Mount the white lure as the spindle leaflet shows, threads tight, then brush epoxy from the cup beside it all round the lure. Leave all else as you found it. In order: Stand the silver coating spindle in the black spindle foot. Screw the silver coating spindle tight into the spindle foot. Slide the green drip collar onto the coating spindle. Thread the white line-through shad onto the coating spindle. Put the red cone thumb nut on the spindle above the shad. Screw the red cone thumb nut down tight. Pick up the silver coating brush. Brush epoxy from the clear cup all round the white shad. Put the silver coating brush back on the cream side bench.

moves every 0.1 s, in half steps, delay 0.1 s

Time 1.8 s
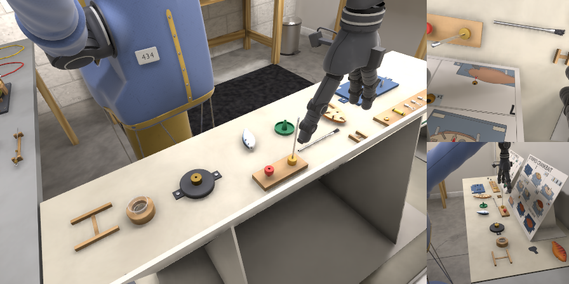C542 R555586359500600501582500557152t500408677i515590678m485590678e450476333

R501498502
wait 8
R497496503t500501500i500499500m500499500
R475490501t500509500i500491500m500491500
R451482497t500512500i500488500m500488500e454472498
R423472499t500511499i500489499m500489499e426452502
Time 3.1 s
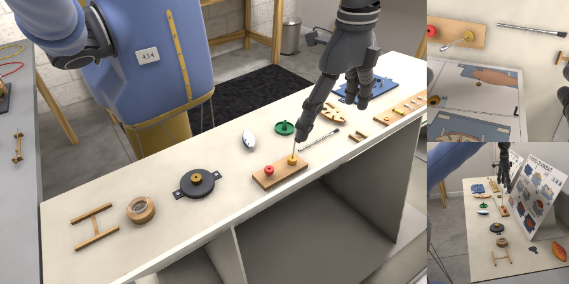C542 R552585359500600500582500557148t500414677i515584679m485584679e448475333

R405464510500504500500t500508499i500490499m500490499e411460494
R406462537500518500500t500506500i500489500m500489500e420476487
R425464567501532502500t500506500i500488500m500488500e446484492
R478466591501540502500t500506500i500488500m500488500e503488512
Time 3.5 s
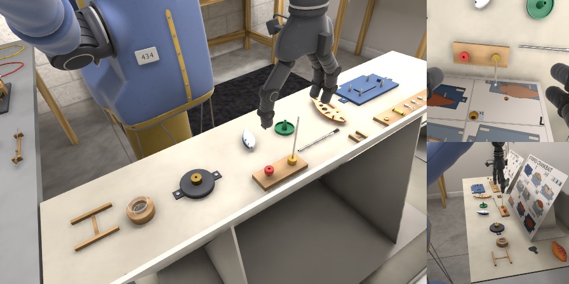C542 R532578363501600500587499549122t500425677i515570678m485570678e430467332

R534472605501542502500t500507500i500488500m500488500e556494528
R569478599501542502500t500508500i500488500m500488500e586498538
R579482580502538501500t500509500i500488500m500488500e586502540
R568486556502530499500t500509500i500488497m500488497
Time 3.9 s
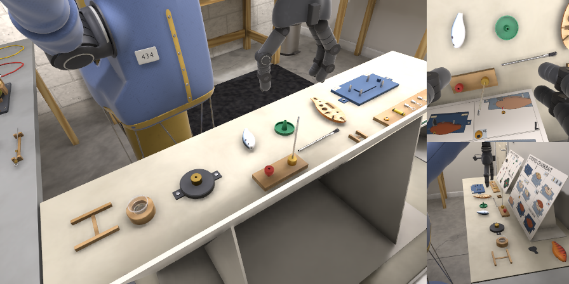C542 R540573383500600499598500521099t500434677i515555678m485555678e439464338

R548490536502520499500t500509500i500488492m500488492
R527492522502512499500t500510500i500487486m500487486
Rt500510500i500488486m500488486
Rt500510497i500489490m500489490
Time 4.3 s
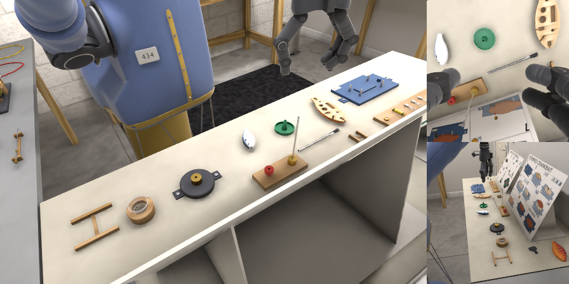C542 R548571389499600500600500507074t500444677i515540670m485540670e450465343

Rt500512490i500490496m500490496
Rt500512485i500491499m500491499
Rt500512485
R501498504t500510491i500494499m500494499
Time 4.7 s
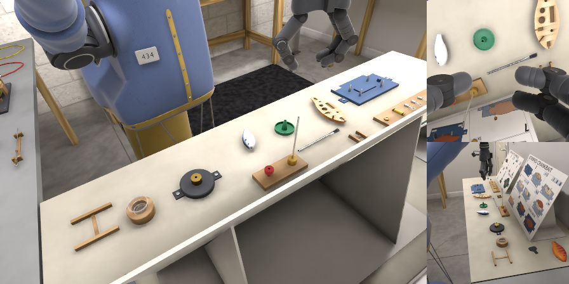C542 R549571389500600501600500507042t500461665i515526661m485526661e450465343

R502498506t500508496i500495499m500495499
Rt500506500i500496500m500496500
Rt500505500
R501498502t500508500
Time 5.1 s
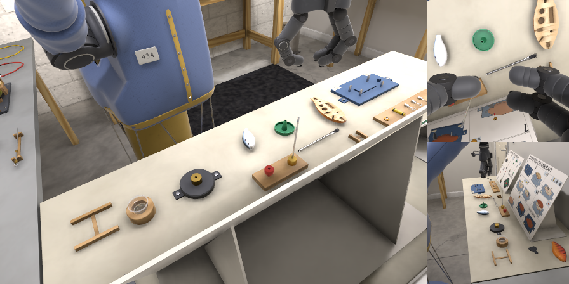C542 R549571390500600501600500507027t500471659i515520660m485520660e450465343

Rt500506500
Rt500505500
Rt500501499i500497499m500497499
Ri500499499m500499499
Rt500501500i500501500m500501500
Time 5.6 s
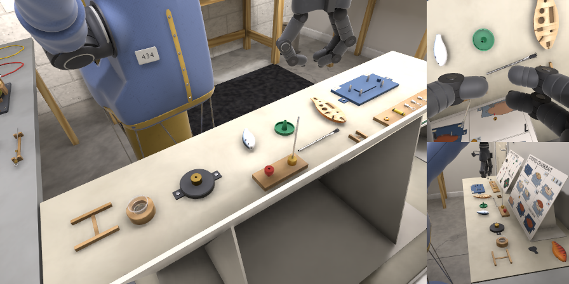C542 R549571390500600501600500507019t500478659i515520660m485520660e450465343

Ri500501500m500501500e504494499
Rt500501501
R501500504e507492494
Re507496490
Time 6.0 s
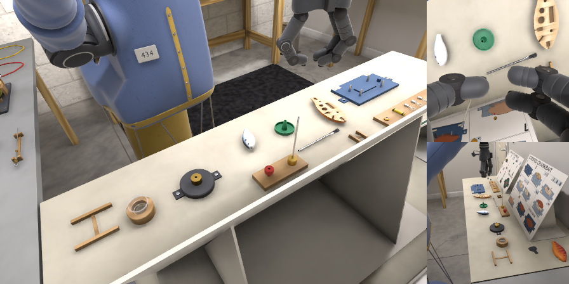C542 R549571390500600500600500507018t500479659i515519660m485519660e450464343

Re509492489
Re509494489
Re508490492
Re509490489
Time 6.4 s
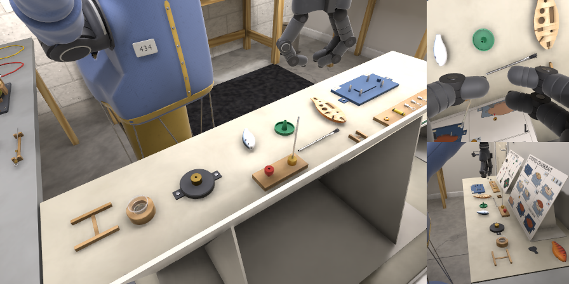C542 R549571390500600501600500507018t500479659i515519660m485519660e452462342

Re511488489
Re511488489
Re513488488
Re513486486
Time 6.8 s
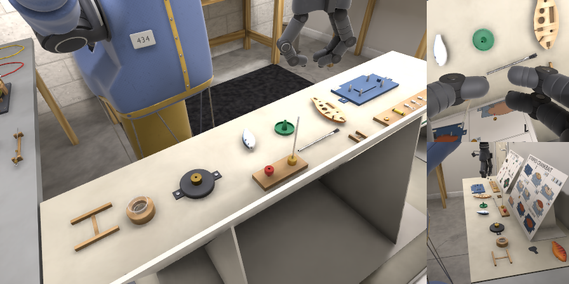C542 R549571390500600501600500507018t500479659i515519660m485519660e454458340

Re513484486
R501500502e515486487
Re515486487
Re515484487
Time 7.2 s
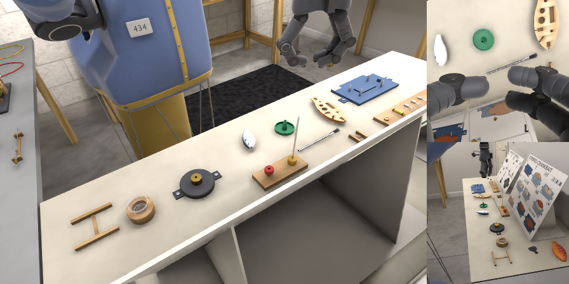C542 R549571390500600501600500507018t500479659i515519660m485519660e456455338

Re515484487
Re516484489
Re516486489
Re516486489
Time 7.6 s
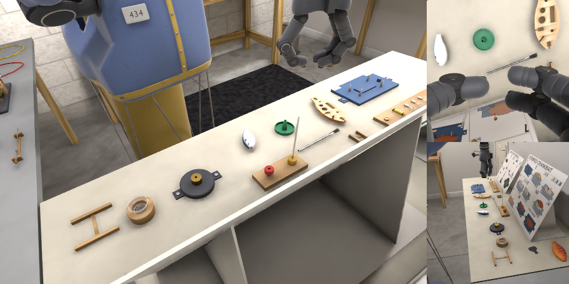C542 R549571389500600501600500507018t500479659i515519660m485519660e459450336

Re516486489
Re516486489
Re516486489
Re516486489
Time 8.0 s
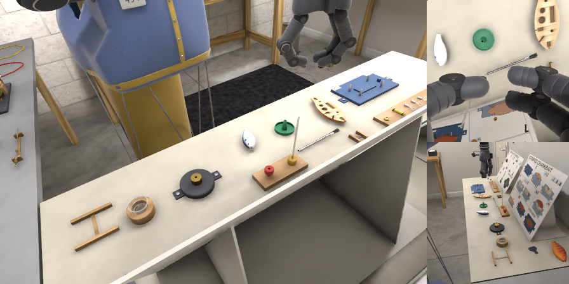C542 R549572390500600501600500507018t500479659i515519660m485519660e463447334

Re516486491
Re516486491
Re516486491
Re516486491
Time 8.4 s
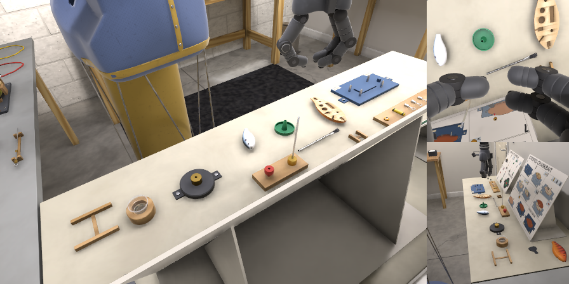C542 R549571390500600501600500507018t500479659i515519660m485519660e466443332

Re517486493
Re517486493
Re515486494
Re515488494
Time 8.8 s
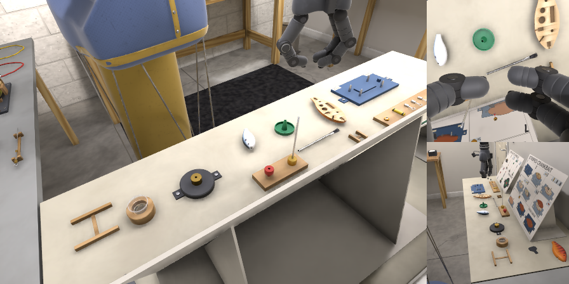C542 R549571390500600501600500507018t500479659i515519660m485519660e469439331

R501498502498500499500e515490494
Re515490494
Re511490495
Re509492495
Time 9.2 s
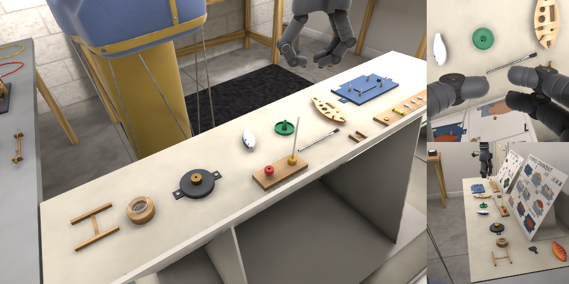C542 R549571390500600500600500507018t500479659i515519660m485519660e473436330

Re509494495
Re507492496
Re507494496
R501496504e505496496
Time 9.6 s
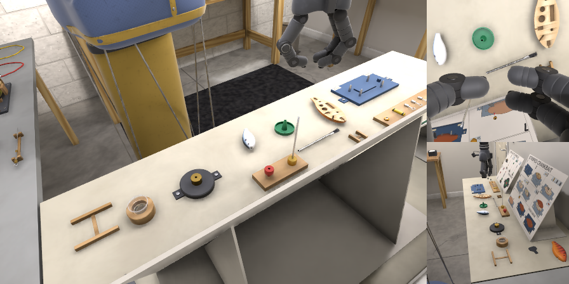C542 R549571389500600500600500507018t500479659i515519660m485519660e475433329

Re505496496
hold
Re503498497
hold
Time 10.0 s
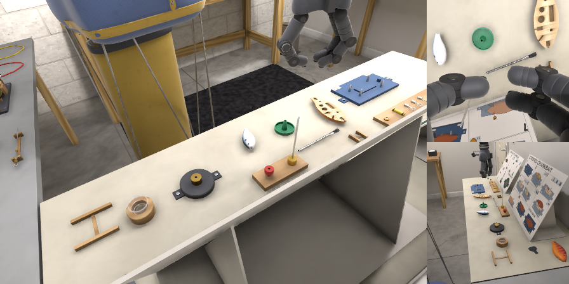C542 R549571390500600500600500507018t500479659i515519660m485519660e476432329

hold
Re501502498
hold
hold
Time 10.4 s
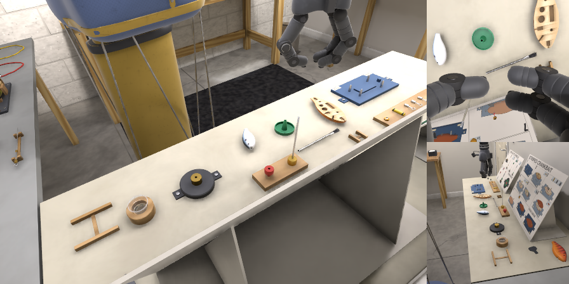C542 R549571390500600500600500507018t500479659i515519660m485519660e476432329

hold
hold
R485502500517508501500
R468508497535518500500e415554418
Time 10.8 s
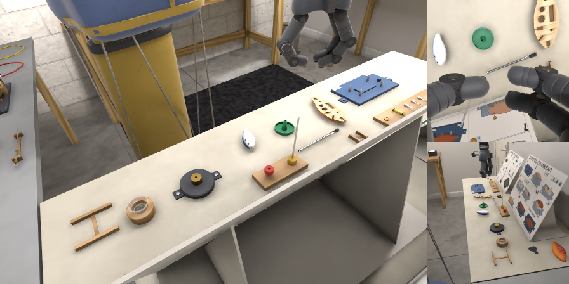C542 R549571390500600501600500507018t500479659i515519660m485519660e476431329

R456510490543526498500e389558407
R451508487543532496500e376566408
R452508491542536494500e364584409
R454508490538540494500
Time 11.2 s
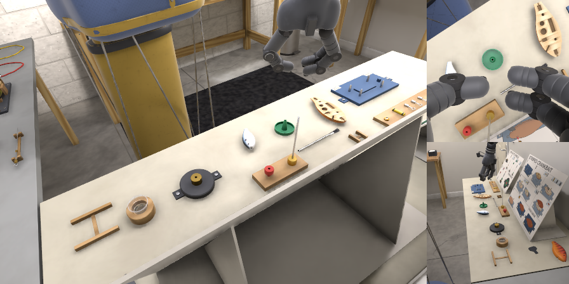C542 R540573388505595530599499486018t500479659i515519660m485519660e456442312

R457506487535542490500
R458504485532542489500
R457506481532542487500e340592456
R460508476531542483500e330590465
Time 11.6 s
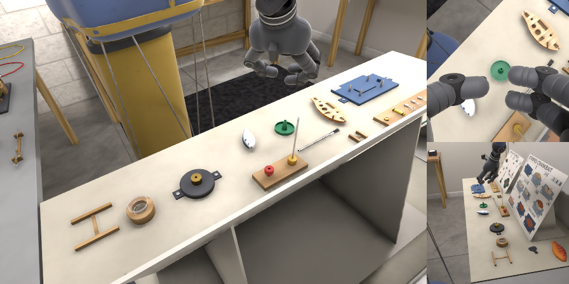C542 R532574386520587546592500461018t500479659i515519660m485519660e425461297

R463510473528542480500
R465512472528542480500
R472516473526542476500
R477522469523544473500e343598517
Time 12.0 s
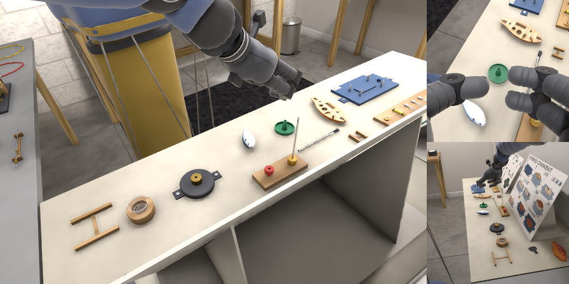C542 R524577379549570552573500431018t500479659i515519660m485519660e392479292

R479526469523546471500
R481526470520544469500
R486528473516542468500
R491528476512538470500
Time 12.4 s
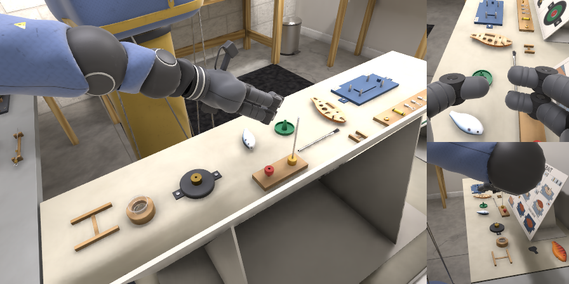C542 R521581372576550541548500412018t500479659i515519660m485519660e362499297

R494530479512538470500e427590543
R495530481510538468500e444592545
R495530483505536467500
R498532484503534468500
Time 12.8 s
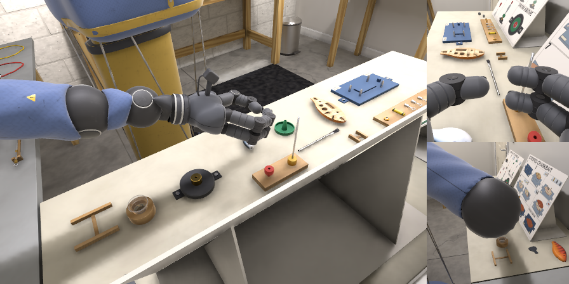C542 R520587366593530522523500403018t500479659i515519660m485519660e348518305

R500532484503534468500
R500530485503534468500
R501530487500534469500
R500524494497528476500
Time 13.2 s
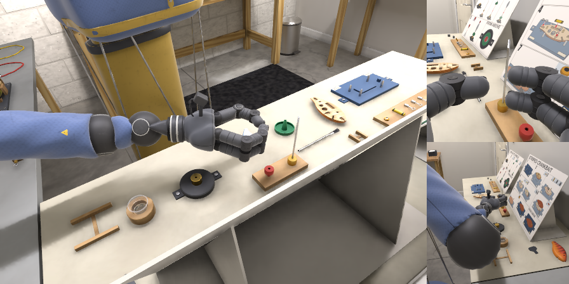C542 R520592361599511503503501400018t500479659i515519660m485519660e345538315

R502510499498516486500
hold
R503498503
hold
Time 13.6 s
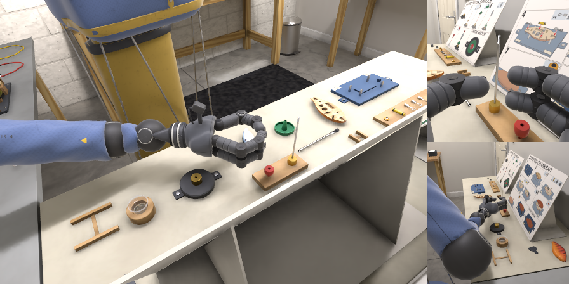C542 R519595360600500490490500400018t500479659i515519660m485519660e346550321

R511504503e512500497
R530514502e530510496
R546522500e541522499
R551524498e546524500
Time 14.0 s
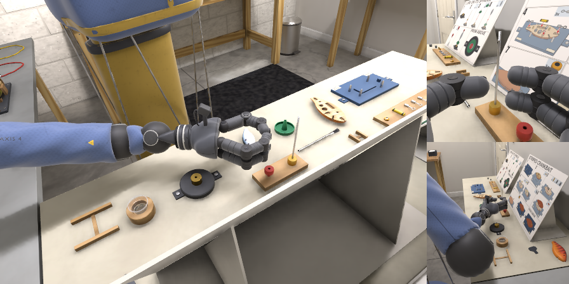C542 R522597359600500490490500400018t500479659i515519660m485519660e350551321

R549516497
R541508499
R534502501
R529498500500502500500
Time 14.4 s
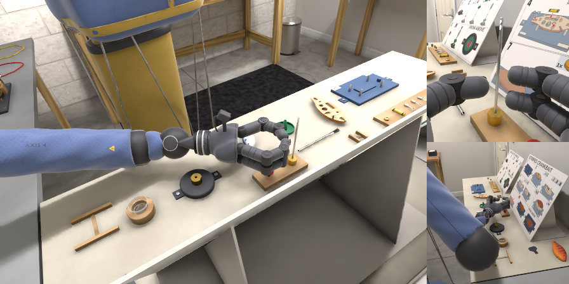C542 R533601358600500490490500400018t500479659i515519660m485519660e359556321

R525496499
hold
hold
hold
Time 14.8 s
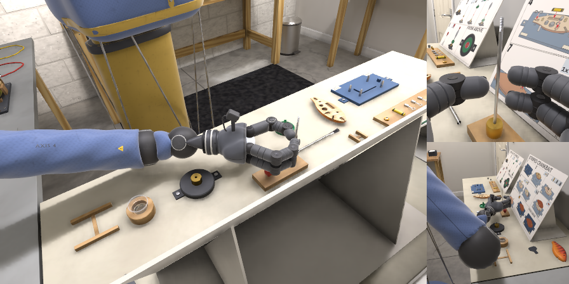C542 R537601358599500489489500401018t500479659i515519660m485519660e363558321

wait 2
Rt500503500i500497500m500497500
Rt500505500i500495500m500495500
Rt500505500
Rt500504500i500495500m500495500
Rt500503500i500495500m500495500
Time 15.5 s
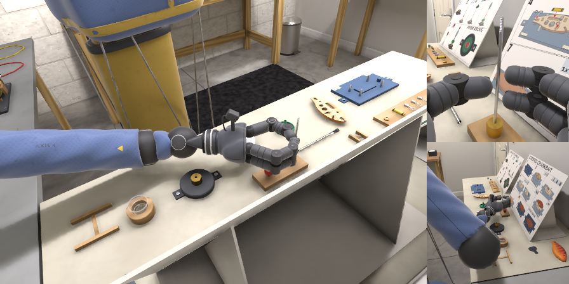C542 R537601358599500489489500401011t500483659i515516660m485516660e363558321

Rt500503500i500495500m500495500
Rt500504500i500495500m500495500
Rt500504500i500495500m500495500
Rt500504500
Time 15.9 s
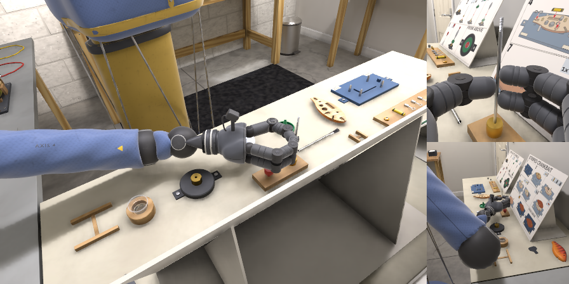C542 R537601358599500489489500401002t500487659i515511660m485511660e363558321

Rt500502498i500498499m500498499
Rm500499498
R503496503t500504497i500496498m500497498
R503492503t500505497
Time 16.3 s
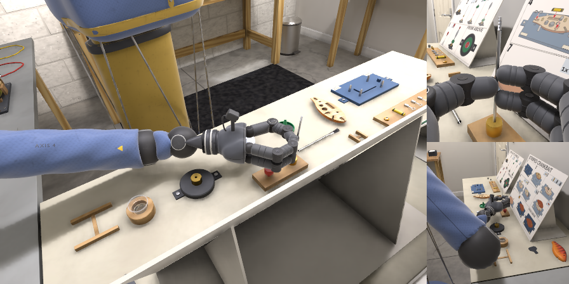C542 R537601358599500489489500401000t500489659i515508660m485508660e363558321

R501482502m500496498
R499472502t500506497i500496498e495482489
R490462501500498500500m500495498e487472485
R479454498t500507496i500495497e470464483
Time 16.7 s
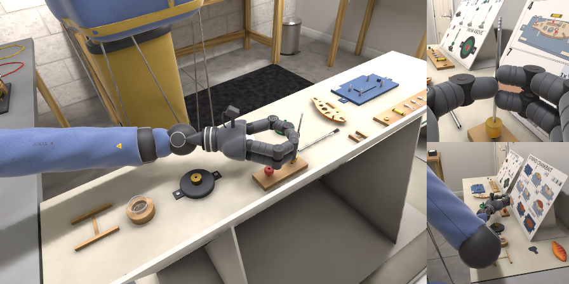C542 R537598358599500489489500401000t500489659i515508660m485508660e363557320

R446452494500494500500e437448484
R412452490500492500500e405430487
R387458482499490498500t500508495i500493496m500494496e382418496
R379470482499488498500e377414506
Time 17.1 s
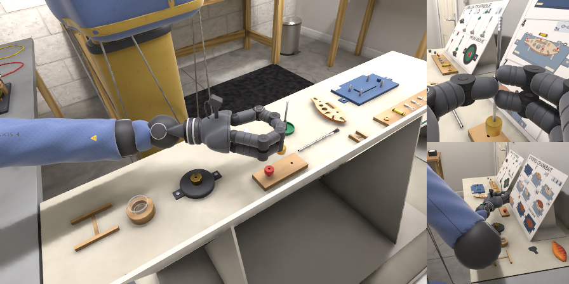C542 R529590357600500492492500400000t500489659i515508660m485508660e350546317

R376484481500488500500e378414516
R376498481500488500500t500509494i500492496m500493496e384418524
R381512482499488498500e398430529
R391522483499488498500e415442530
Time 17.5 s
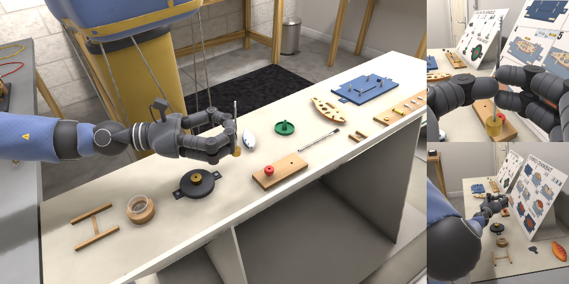C542 R503585353600500499499500400000t500489659i515508660m485507660e325529320

R414526489500490500500e439458526
R440522494500494500500e461472517
R470512498
hold
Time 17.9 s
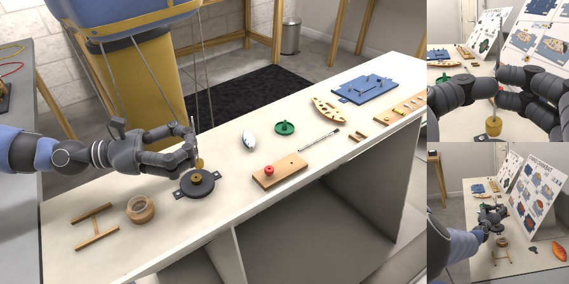C542 R482589349600500506506500400000t500489659i515508660m485507660e312520325

R501498502500498500500
R501498502
hold
hold
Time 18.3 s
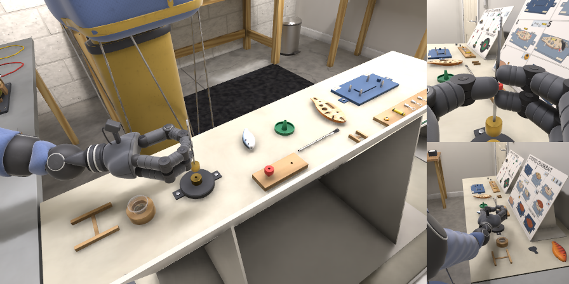C542 R480590349600500507507500400000t500489659i515508660m485507660e311519326

R499504502499500498500
R496512501499500496500
R496516501499500496500
R496516501
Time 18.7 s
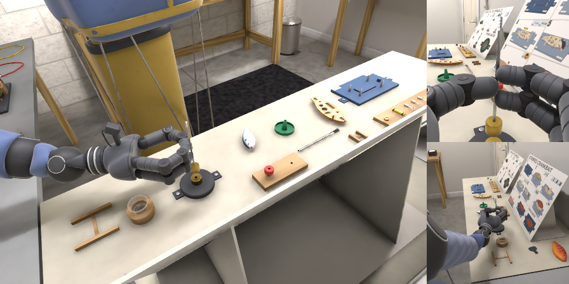C542 R479592349600498507507500400000t500489659i515508660m485507660e312520326

R499514502499500498500
R499510502
R501508502
R501506502t500510494m500492496
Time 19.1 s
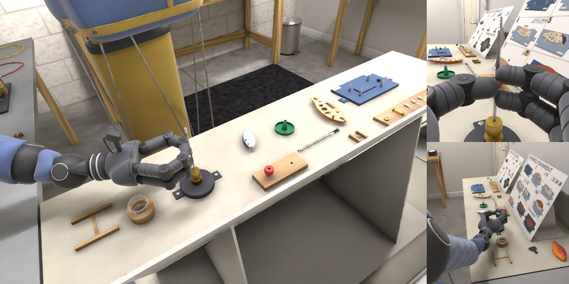C542 R479595349600497508508500400000t500489659i515508660m485507660e313523326

R501504502
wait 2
Rm500492495
Rt500502502i500499502m500500502
Rt500478518i500526518m500526518
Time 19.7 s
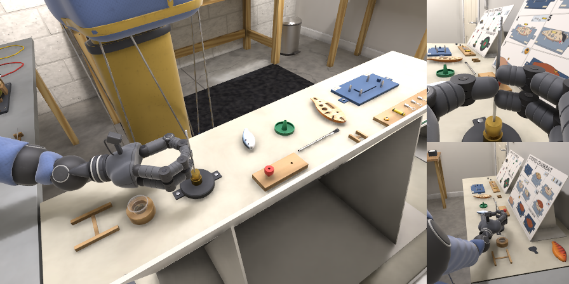C542 R479596348600497507507500400000t500489659i515508661m485507660e313523326

Rt500445523i500556523m500556523
Rt500431515i500563516m500570514
Rt500443500i500548502m500555501
Rt500468494i500529495m500531495
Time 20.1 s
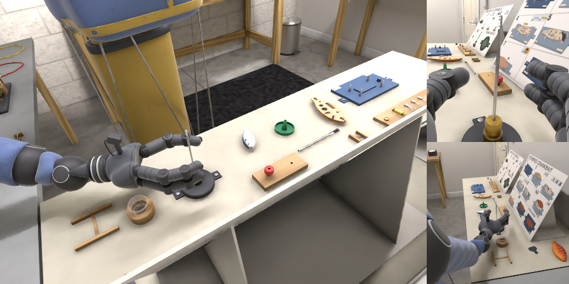C542 R479597348600497507507500400093t500441683i515556684m485557684e313523326

Ri500520495m500515496
Rt500494498
R501496504501500502500t500502499i500501498m500499499
R501492502498490515500t500511499i500490499m500489499
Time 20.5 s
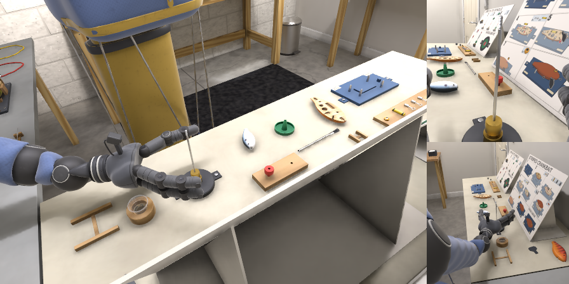C542 R478596348600497507507500400152t500409677i515588679m485589679e313523326

R500484500496480530500t500512500i500489500
R498480499492474540500t500512500i500490500m500490500
R498478501489470541500t500508500i500489500m500488500e471430500
R498478501489468541500t500506500i500489500m500488500e482444497
